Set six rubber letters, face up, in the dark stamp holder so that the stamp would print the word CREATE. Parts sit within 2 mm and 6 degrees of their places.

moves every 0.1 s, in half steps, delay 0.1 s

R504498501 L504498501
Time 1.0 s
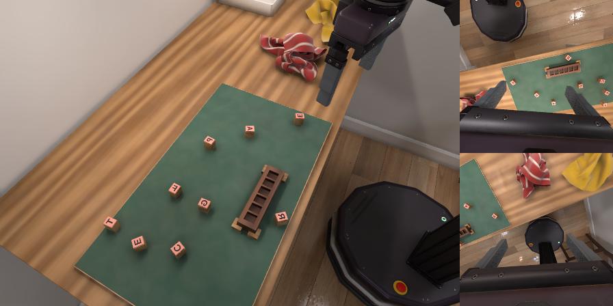C555 R585570415500600500572500569110e673501407 L546582340500600500428500431110e595512281

B501504495
B505514483
R500500498 B509527468
B513538456
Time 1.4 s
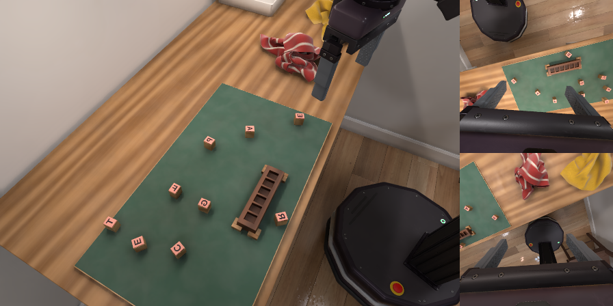C555 R585570417500600500575500566110e672501406 L543581343500600500425500433110e591512282

L492504495 B515543450
B515541452
B512534459
B508524472
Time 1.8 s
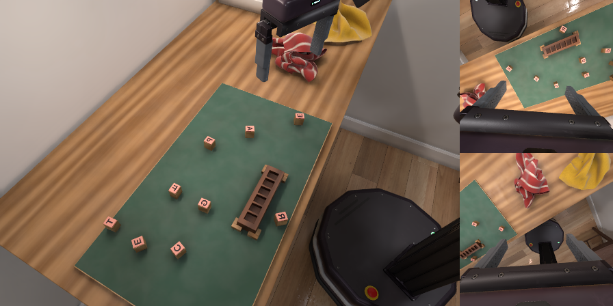C555 R576571421501600500583499555110e663501398 L524583354501600500417501445110e565512288

B503510487
hold
hold
hold
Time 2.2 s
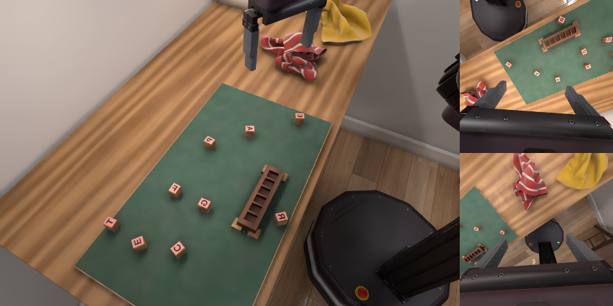C555 R577570423500600500586500552110e661500396 L522581358500600500414500448110e557512290

hold
hold
hold
hold
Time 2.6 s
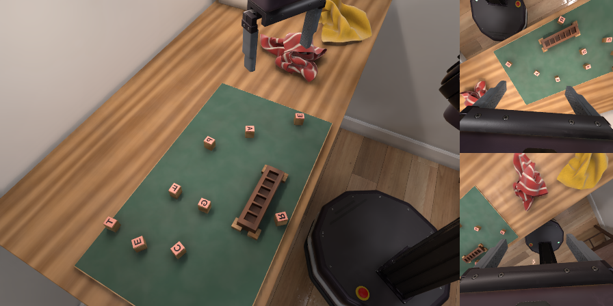C555 R576571423501600500585499552110e660501396 L521582358501600500415500448110e557512290

hold
hold
L495506490500500500460
L486518479500498500460e506500494
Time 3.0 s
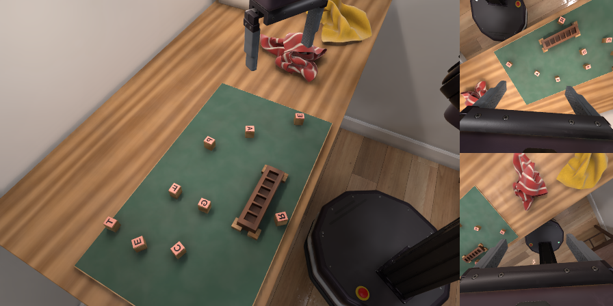C555 R576570423500600500585500552110e660501396 L522582358500600500414500448110e557512290

L475534460500496500460e511502485
L463546443500494502500e502514476
L452558430500494502460e494526470
L443566420500494500463e490528471
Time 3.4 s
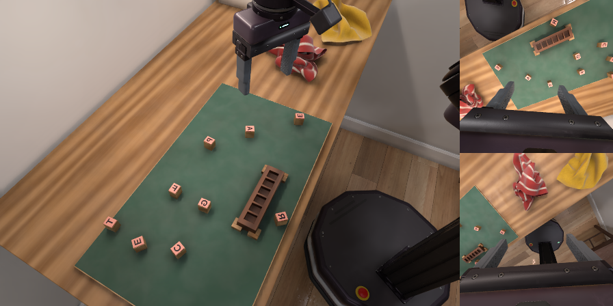C555 R576570423500600500585500552110e660501396 L514591348500600500416500445074e558514286

L441570418500492500500e488528475
L441570418500492502500e486524481
L443570418498492502500e480532480
L443568418498492502500
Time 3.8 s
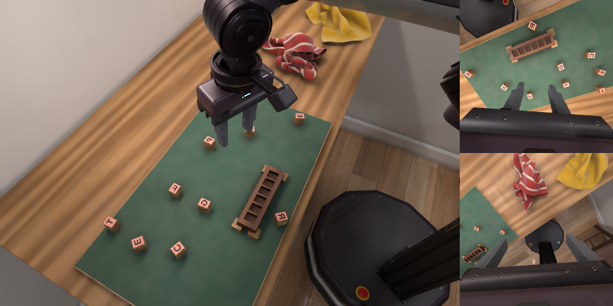C555 R576570423500600500585500552110e660501396 L501607330501600501420501441044e556520280

L443570418500494502500
L441570416500494502500
L441572416498492502500
L441572418498492502500
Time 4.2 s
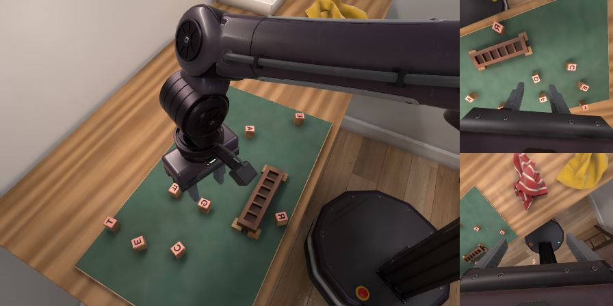C555 R576570423500600500585500552110e660501396 L488623311501600501423501437044e551526277

L448566426500492502500
L455556435498494502500
L468536454498496502500
L482518473
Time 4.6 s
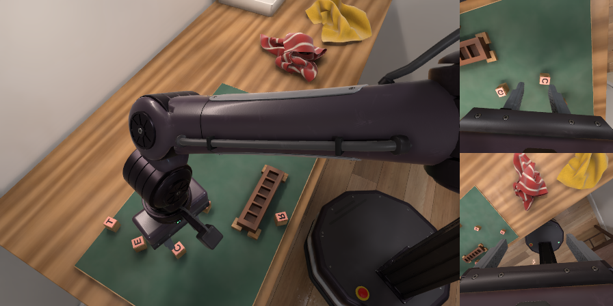C555 R576570423500600500585500552110e661501396 L476637296501600500426500433044e544534278

L493504489
hold
hold
hold
hold
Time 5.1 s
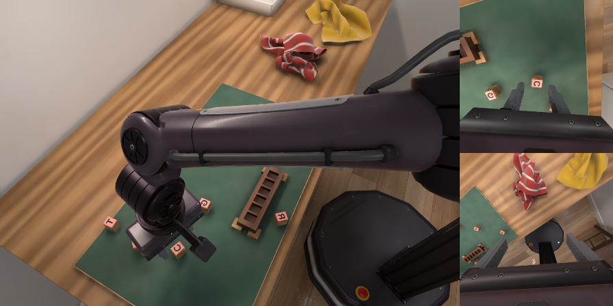C555 R576570423500600500585500552110e661501396 L475639294500600500426500432044e542535278

hold
L504498498
L506496498
L504496500
hold
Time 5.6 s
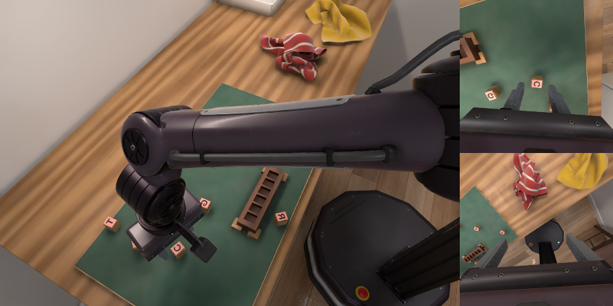C555 R576570423500600500585500552110e661501396 L475638294500600500426500432044e542535278

hold
hold
L502510498
L502522498
L502530500
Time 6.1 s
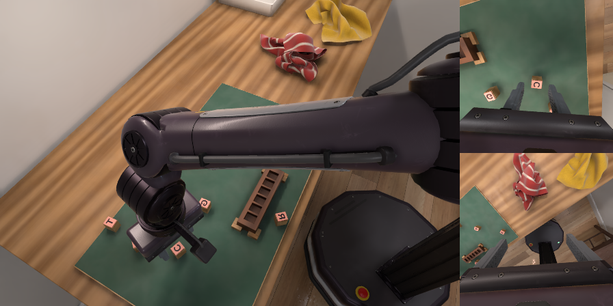C555 R576570423500600500585500552110e661501396 L475640294500600500426500432044e542536278

L502528500
L504522500
L504514500
hold
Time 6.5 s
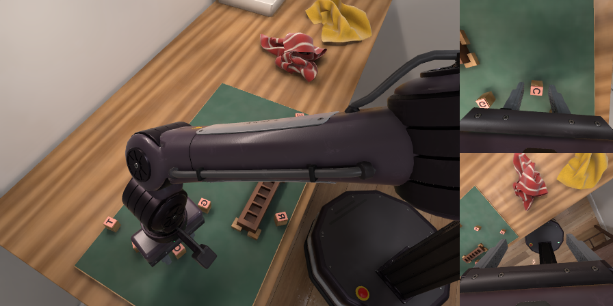C555 R576570423500600500585500552110e661501396 L475646294500600500426500432044e540539278

hold
L502498500500500500468
hold
hold
hold
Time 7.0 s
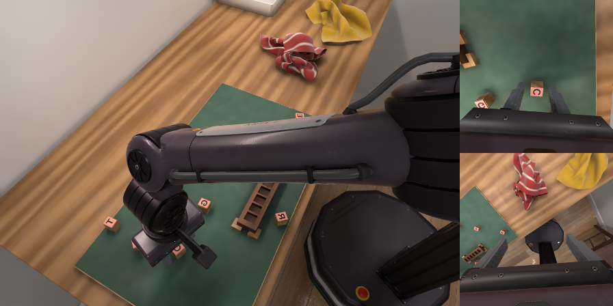C555 R576570423500600500585500552110e661501396 L475647294500600500426500432044e540539278

hold
hold
hold
hold
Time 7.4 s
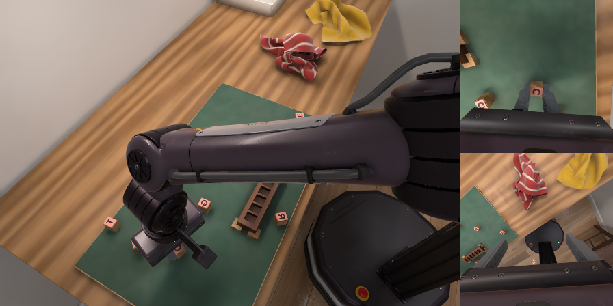C555 R576570423500600500585500552110e661501396 L475647294500600500426500432021e540539278

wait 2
L502484500
L504468500500502500500
L508448501500510500500
L512436505500522500500
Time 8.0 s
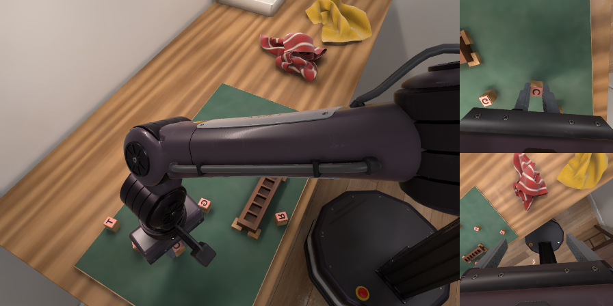C555 R576570423500600500585500552110e661501396 L475642294500600500425500434021e541538278

L519444515502544500500
L528462520500564500500
L534480525500580500500e517462517
L538494529500590500500e514464521
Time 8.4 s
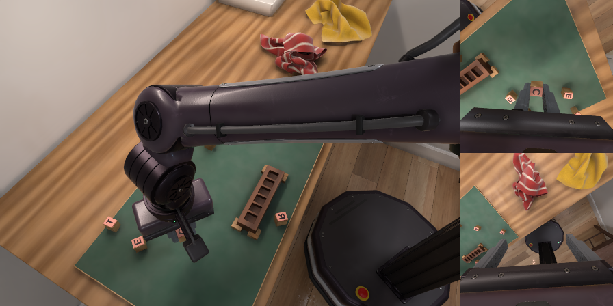C555 R576570423500600500585500552110e661501396 L479632298500600500406500467021e546529279

L541498531500592500500
L540498529502594500500
L538498529502594500500
L540498529500594500500
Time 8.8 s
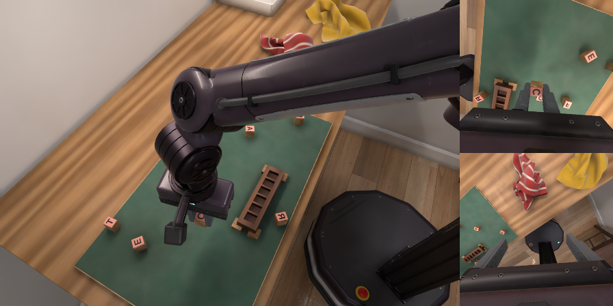C555 R576570423500600500585500552110e660501396 L488632304500600500407500538021e550522283

L540498529500594500500e512490501
L539498531502594500500e510510477
L539498531502594500500e508514473
L540498529500594500500e506514477
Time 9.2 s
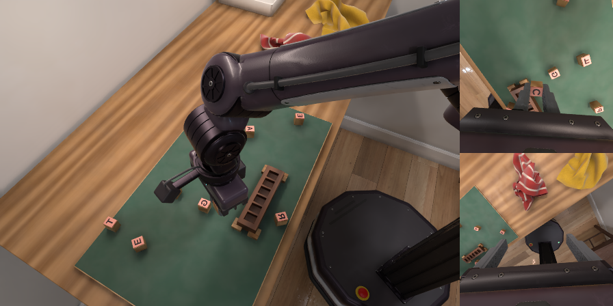C555 R576570423500600500586500552110e660501396 L496632311500600501456500590021e553519283

L540498529500594500500e504514480
L539498531500594500500e503514482
L539498531500596500500e501514484
L540498529500594500500e501510490
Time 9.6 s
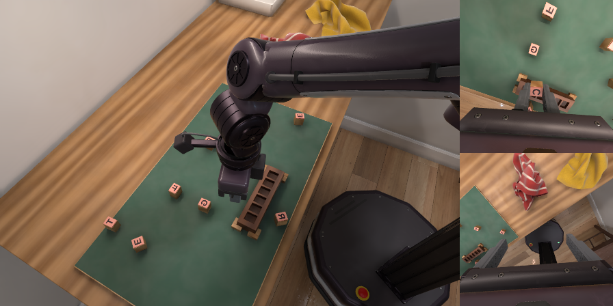C555 R576570423500600500585500552110e660501396 L504632318500600500527500596021e555522278

L540498529500594500500e499510490
L540498529502594500500e497510492
L541498531502594500500e493514491
L539498531500594500500e492510497
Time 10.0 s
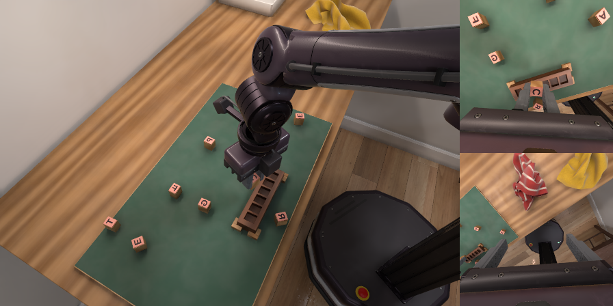C555 R576570423500600500585500552110e660501396 L513632325500600500584500554021e556524276

L540502529500594500500e490504505
L540504529500594500500e486516497
L534504527500584500500e484516497
L530506522500572500500e485506507
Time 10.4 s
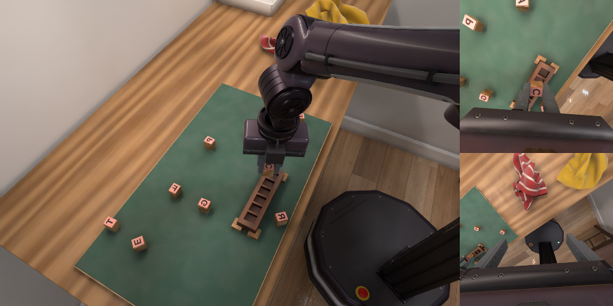C555 R576570423500600500585500552110e660501396 L521633332500600500599500485021e554526275

L523508514500552500500
L515504509500530500500
L508500503500514500500
hold
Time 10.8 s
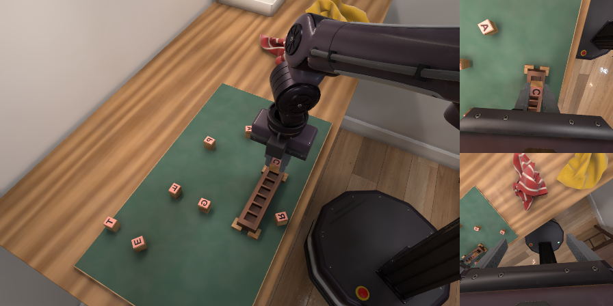C555 R576570423500600500585500552110e660501396 L525634335500600500588500452021e552527276

hold
hold
L500512500
L500524500
L500524498
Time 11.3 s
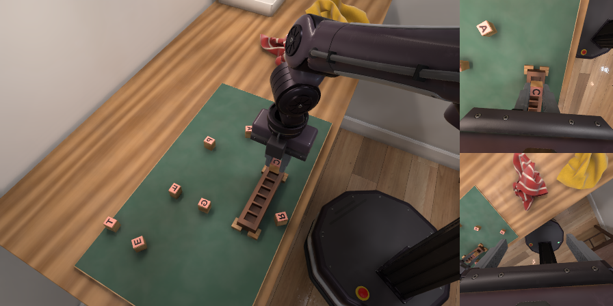C555 R576570423500600500585500552110e660501396 L525635335500600500588500452021e551527276

L502520498
L502516500
L502514500
L504514500
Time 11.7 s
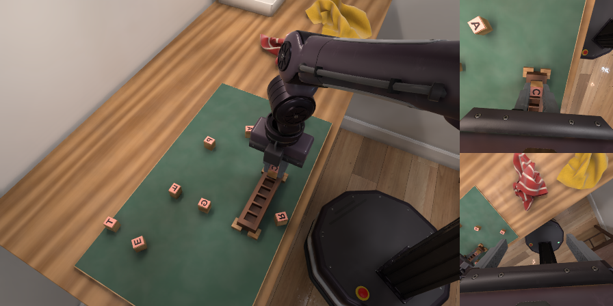C555 R576570423500600500585500552110e660501396 L524640335500600500588500452021e548529277

L504512500
L502506500
hold
hold
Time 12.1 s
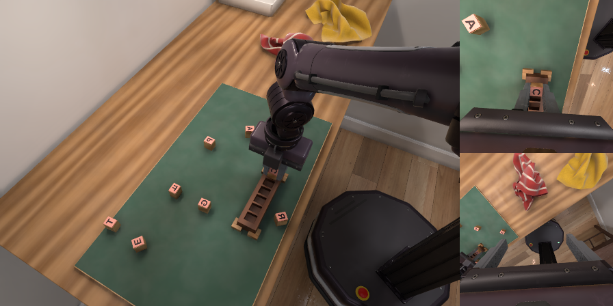C555 R576570423500600500585500552110e660501396 L524643335500600500588500452021e547530278

L502500498500500500523
hold
hold
hold
hold
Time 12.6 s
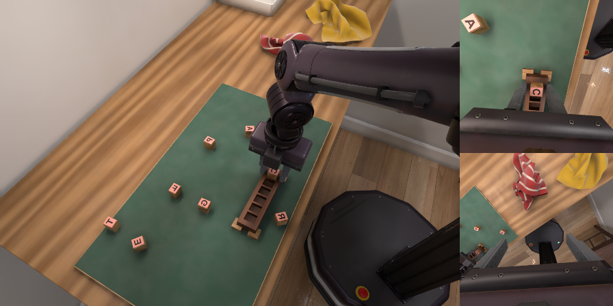C555 R576570423500600500585500552110e660501396 L524643335500600500588500452043e547530278

hold
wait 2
L502490500
L502480498500498500500
L505468488500490500500
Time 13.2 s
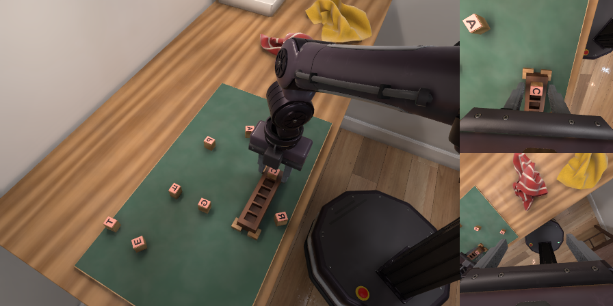C555 R576570423500600500585500552110e660501396 L524642334500600500588500452044e547530278

L506462473500478500500
L506470447500458502500e559492463
L508484425500440502500e566520443
L509502417502432500500e561542435
